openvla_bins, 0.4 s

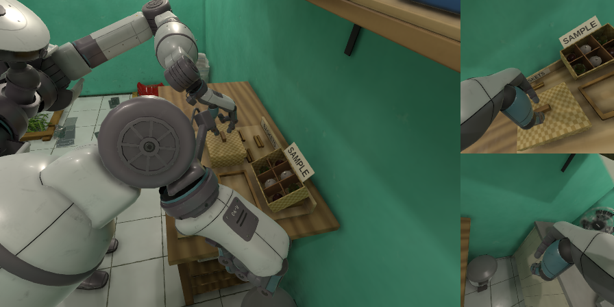R 21 175 368, -6 74 67, 89 35 -31, 4, tips 21 40 153, 24 76 154, 9 54 93. L -27 -87 897, 1 74 67, -94 23 -24, 13, tips 21 -35 153, 23 -82 155, 9 -55 91. Base. Camera 649, 6 -74 -67

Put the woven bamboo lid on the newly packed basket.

128 128 128 128 128 128 9 128 128 128 128 128 128 128 128 128 110 84 87 128 128 128 29 128 128 128 128 128 128 128 129 129 128 128 128
